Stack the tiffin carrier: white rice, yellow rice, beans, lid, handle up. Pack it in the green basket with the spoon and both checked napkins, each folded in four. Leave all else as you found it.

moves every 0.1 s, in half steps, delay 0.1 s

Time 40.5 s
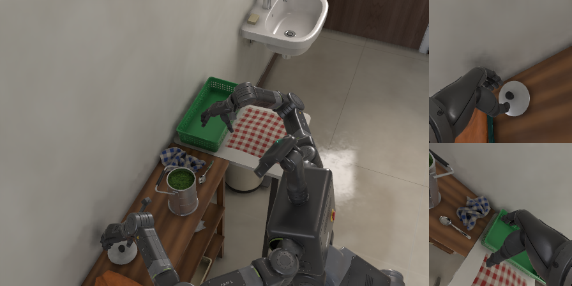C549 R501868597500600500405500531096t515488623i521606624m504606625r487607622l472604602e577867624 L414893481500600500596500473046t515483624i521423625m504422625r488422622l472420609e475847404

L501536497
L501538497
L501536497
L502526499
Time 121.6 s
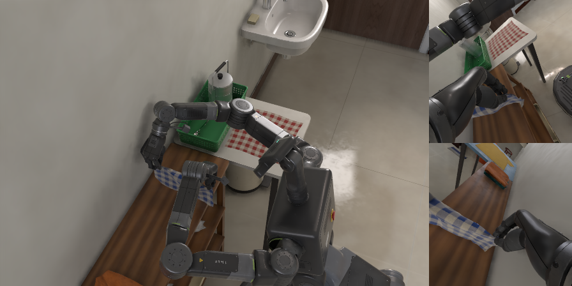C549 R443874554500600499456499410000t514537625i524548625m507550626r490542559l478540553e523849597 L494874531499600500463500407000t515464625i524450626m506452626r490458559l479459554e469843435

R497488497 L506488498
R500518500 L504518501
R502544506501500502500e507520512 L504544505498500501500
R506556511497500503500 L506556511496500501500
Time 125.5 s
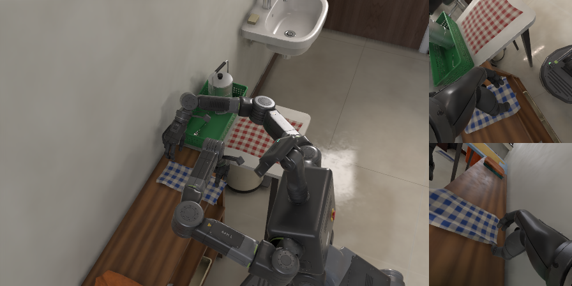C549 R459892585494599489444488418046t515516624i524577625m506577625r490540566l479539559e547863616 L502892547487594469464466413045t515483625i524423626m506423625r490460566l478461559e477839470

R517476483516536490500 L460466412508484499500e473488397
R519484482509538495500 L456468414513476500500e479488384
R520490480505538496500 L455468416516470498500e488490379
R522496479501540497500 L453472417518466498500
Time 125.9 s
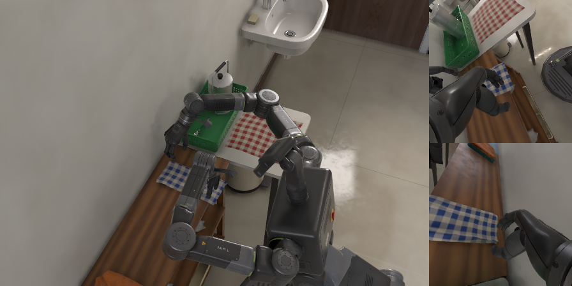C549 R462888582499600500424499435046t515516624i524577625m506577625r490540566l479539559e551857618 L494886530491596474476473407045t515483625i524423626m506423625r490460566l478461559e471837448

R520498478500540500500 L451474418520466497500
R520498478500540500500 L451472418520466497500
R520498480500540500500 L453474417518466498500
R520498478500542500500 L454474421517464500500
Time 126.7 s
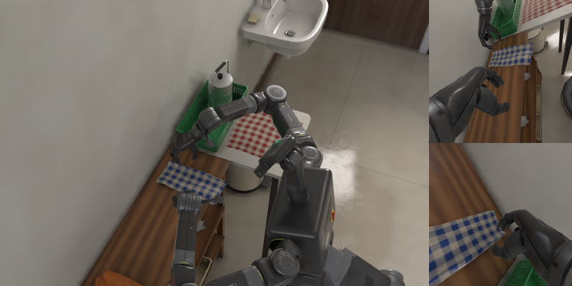C549 R470889574500600500401500486046t515516624i524577625m506577625r490540566l479539559e559853621 L475876499500600498526498403045t515483625i524423626m506423625r490460566l478461559e478840401

R515512471500540500500 L464490447503462501500
R514514469500542500500 L465490451500460500500
R515512471500538500500 L469492456500464500500
R510508481500524500500 L482494473500476500500
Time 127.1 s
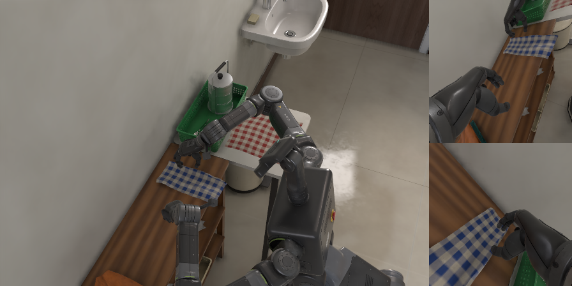C549 R472892568500600500401500516046t515516624i524577625m506577625r490540566l479539559e554853619 L467874489500600500551500414045t515483625i524423626m506423625r490460566l478461559e484841391

L494496489
hold
hold
hold
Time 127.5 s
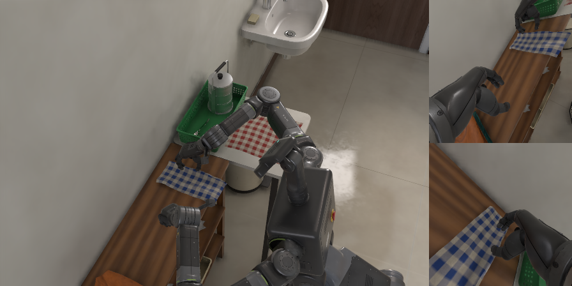C549 R473893566500600500403500523046t515516624i524577625m506577625r490540566l479539559e552853618 L465874486500600500557500418045t515483625i524423626m506423625r490460566l478461559e485841389

hold
L504496501
hold
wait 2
R506504487500516500500e485492495 L489496481500484500500
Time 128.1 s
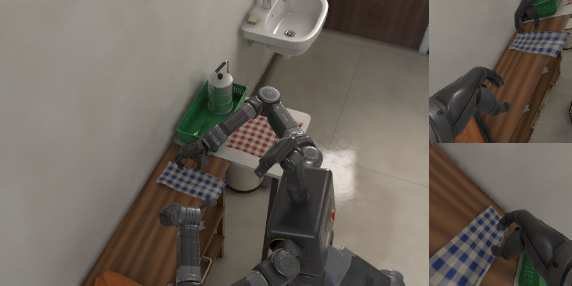C549 R473893566500600500403500522046t515516624i524577625m506577625r490540566l479539559e552853618 L465874486500600500557500418045t515483625i524423626m506423625r490460566l478461559e485841389

R511512477498532501500 L474494465500470500500
R511512472500532500500 L473494461500468500500
R510508480500524500500 L481494471501476502500
R507502489500514500500 L493496486501486502500
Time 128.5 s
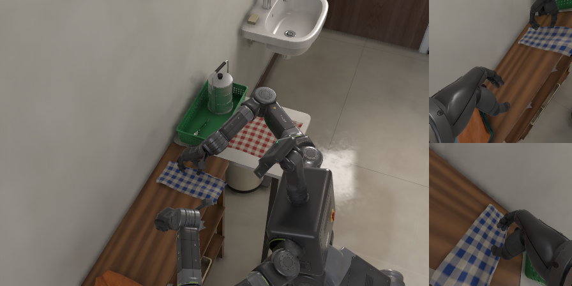C549 R475895563500600500407500538046t515516624i524577625m506577625r490540566l479539559e547852616 L461873481500600500569500428045t515483625i524423626m506423625r490460566l478461559e487841387

hold
L503498501
hold
hold
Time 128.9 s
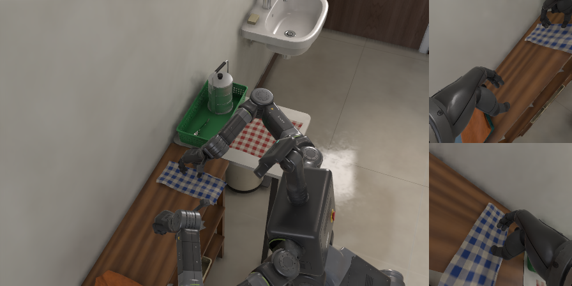C549 R475896561500600500410500544046t515516624i524577625m506577625r490540566l479539559e545852615 L460873479500600500574500432045t515483625i524423626m506423625r490460566l478461559e488841386

hold
hold
R503498501
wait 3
R501508496
R498518490500498500500
R496530484
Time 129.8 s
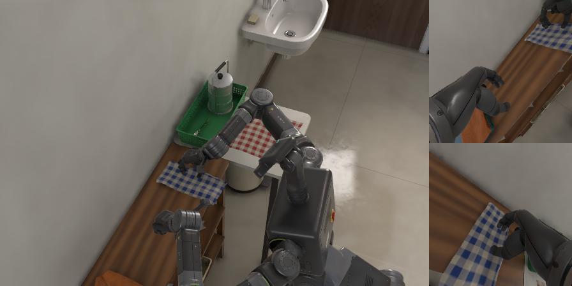C549 R475897561500600500410500543046t515516624i524577625m506577625r490540566l479539559e545852615 L460873479500600500574500432045t515483625i524423626m506423625r490460566l478461559e488841386

R495536485500498500500
R496536489
R500530494
R501524497
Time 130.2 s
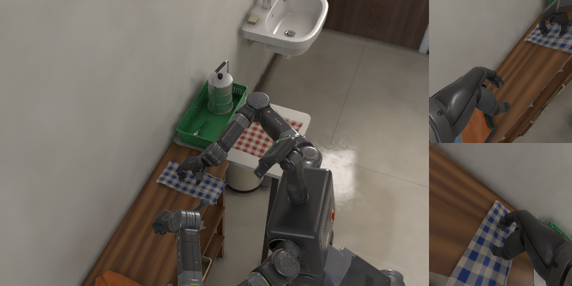C549 R474904558500600500409500542046t515516624i524577625m506577625r490540566l479539559e542856614 L460873479500600500574500432045t515483625i524423626m506423625r490460566l478461559e488841386

R502520499
R503512501
Re500496500
Le501494502
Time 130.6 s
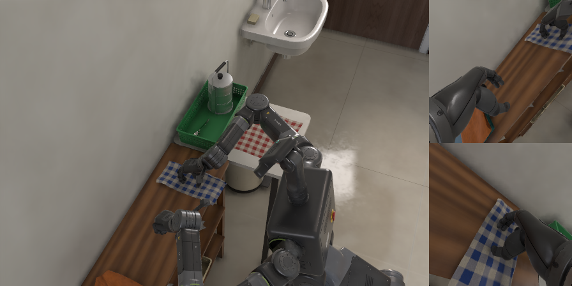C549 R474907558500600500409500542046t515516624i524577625m506577625r490540566l479539559e542858613 L460873479500600500574501432045t515483625i524423626m506423625r490460566l478461559e488841386

Rt500503500i500498500m500498500
Rt500505500i500496500m500496500
Ri500496500
Ri500496500m500496500
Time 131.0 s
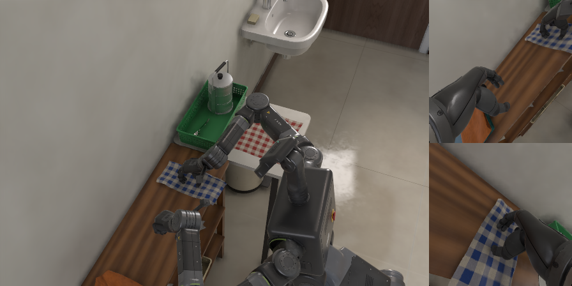C549 R474907558500600500409500542042t515518624i524575625m506575625r490540566l479539559e542857613 L460873479500600500574500432045t515483625i524423626m506423625r490460566l478461559e488841386

Rt500504500i500496500m500496500
Ri500496500m500496500
Rt500504500i500496500m500496500
Rt500504500i500496500m500496500
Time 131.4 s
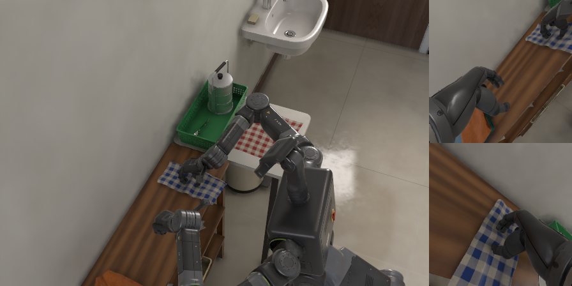C549 R474907558500600500409500542036t515520624i524570625m506570625r490540566l479539559e542857613 L460873479500600500574500432045t515483625i524423626m506423625r490460566l478461559e488841386

Rt500504500i500496500m500496500
Rt500504500i500496500m500496500
Rt500505500i500496500m500496500
Ri500496500m500496500
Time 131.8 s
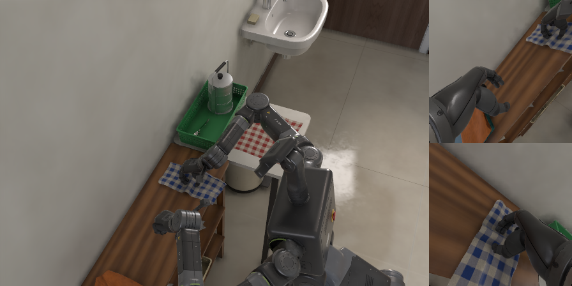C549 R474907558500600499409500542029t514522624i524566625m506566625r490540566l479539559e542857613 L460873479500600500574500432045t515483625i524423626m506423625r490460566l478461559e488841386

Rt501505500i500496500m500496500
Rt501505500i500496500m500496500
Rt501506500i500496500m500496500
Rt500506500i500495500m500496500
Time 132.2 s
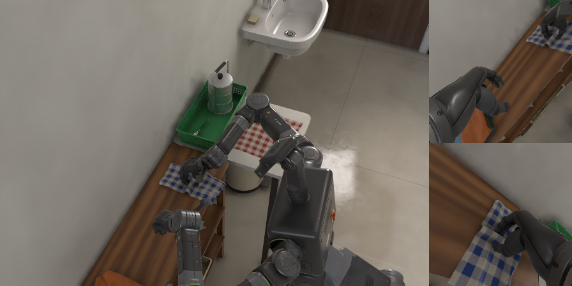C549 R474907558500600499409500542021t515525625i524561625m506561625r490540566l479539559e542857613 L460873479500600500574500432045t515483625i524423626m506423625r490460566l478461559e488841386

Rt500506500i500495500m500496500
Rt500506500i499495500m500496500
Rt500506500i499495500m500495500
Rt501507499i500495500m500495500
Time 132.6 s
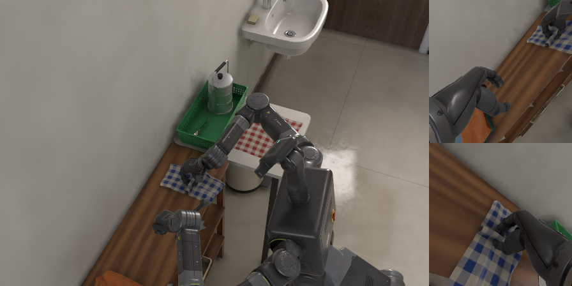C549 R474907558500600499409500542010t514530625i524556625m506556625r490540566l479539559e542857613 L460873479500600500574500432045t515483625i524423626m506423625r490460566l478461559e488841386

Rt501507499i500495500m500495500
Rt501507499i500495499m500495500
Rt500505500i500495499m500495500
Rt500502500i500498500m500499500
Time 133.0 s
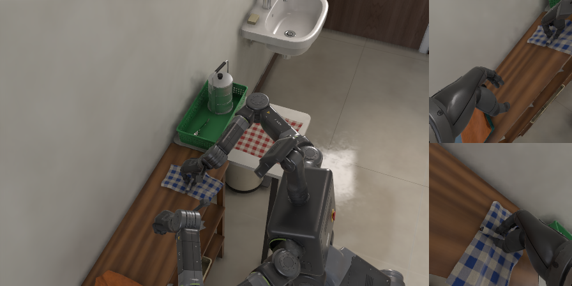C549 R474907558500600499409500542001t515535625i524550625m507550626r490540566l479539559e542857613 L460873479500600500574500432045t515483625i524423626m506423625r490460566l478461559e488841386

Rt501507498i499497499m499497498r500500499l500500499
Rt501508498i498496499r500500498l500501498
Rm500496499r500500497l501500497
Rl501500497
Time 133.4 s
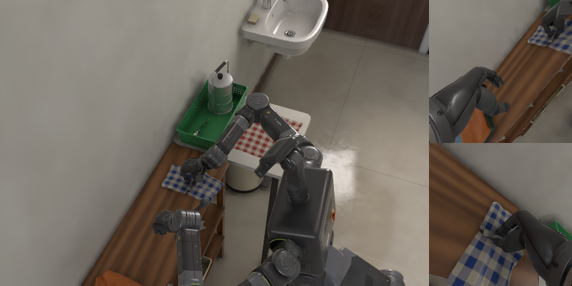C549 R474907558500600500409500542000t515535625i524549625m506550625r490540564l478539558e542857613 L460873479500600500574500432045t515483625i524423626m506423625r490460566l478461559e488841386

Rr500501498l500501498
hold
Rr499501498l500501499
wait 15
R504488501
R504472501
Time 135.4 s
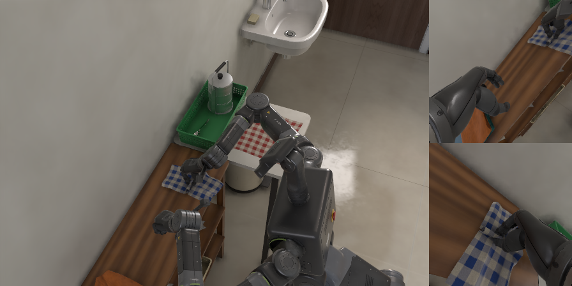C549 R474907558500600500409500542000t515535625i524550626m507550626r490541561l478540555e542857613 L460873479500600500574500432045t515483625i524423626m506423625r490460566l478461559e488841386

R503448501
R503436501m499496498
R503430501
R503432501
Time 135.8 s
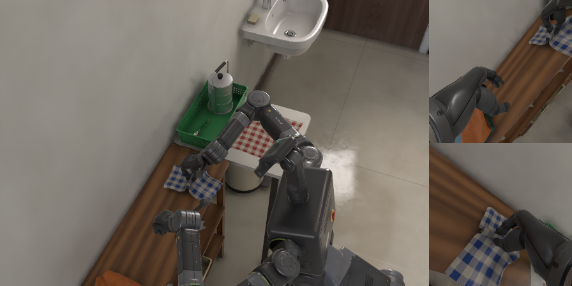C549 R474899558500600500409500542000t515535625i524549625m507550626r490541561l478540555e542853613 L460873479500600500574500432045t515483625i524423626m506423625r490460566l478461559e488841386

R503432501
R501430504500498500500e503464497
R502426506e505460496
R503420508
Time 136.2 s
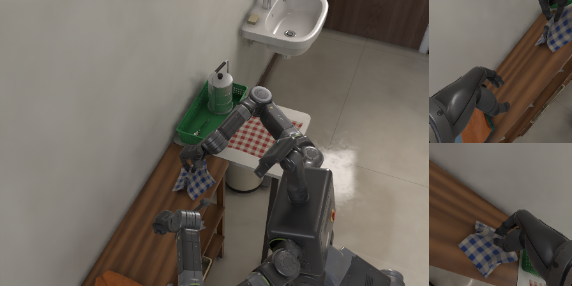C549 R474885559500600500409500542000t515535625i524549625m507550626r490541561l478540555e543846613 L460873479500600500574500432045t515483625i524423626m506423625r490460566l478461559e488841386

R504414511
R504410516
R503408525
R502414535503500501500
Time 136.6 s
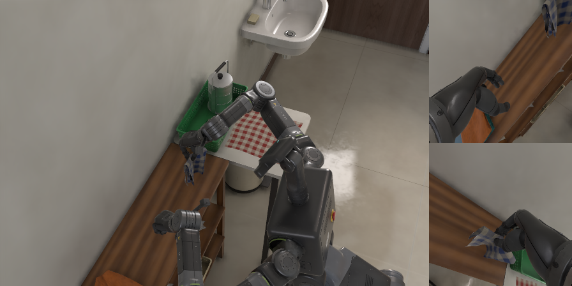C549 R474868561500600500409500541000t515535625i524549625m507550626r490541561l478540555e544839612 L460873479500600500574501432045t515483625i524423626m506423625r490460566l478461559e488841386

R503432561503500503500
R504454582502500506500e546498522
R504478599502498506500e560510531
R506492604503498508500
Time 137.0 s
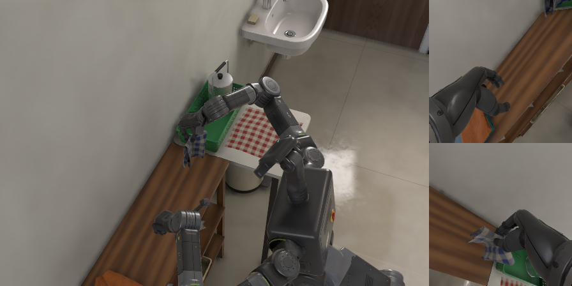C549 R474853572498600501409498541000t515535625i524549625m507550626r490541561l478540555e550835614 L460873479500600500574500432045t515483625i524423626m506423625r490460566l478461559e488841386

R504500605503498508500
R503500603503498508500
R504500605505498507500
R505500602505498507500
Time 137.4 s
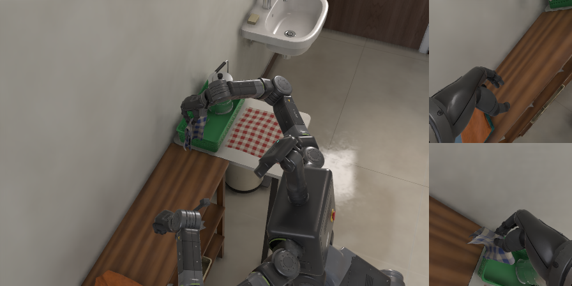C549 R475853594493600503408493540000t515535625i524549625m507550626r490541561l478540555e562841620 L460873480500600500574500432045t515483625i524423626m506423625r490460566l478461559e488841386

R505502602503498508500
R503500603503498508500
R503500601505498507500e532510507
R505500596505500507500
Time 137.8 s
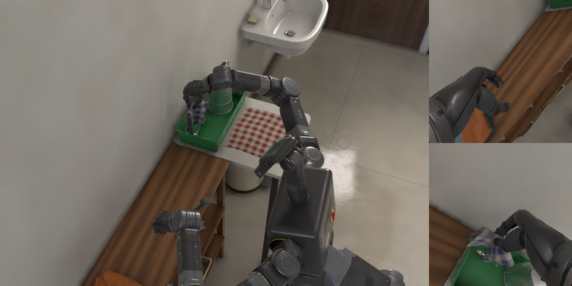C549 R475853616488599504408487538000t515535625i524549625m507550626r490541561l478540555e570846623 L460873480500600500574501432045t515483625i524423626m506423625r490460566l478461559e488841386

R504498575503500508500
R503500550
R501498525
hold
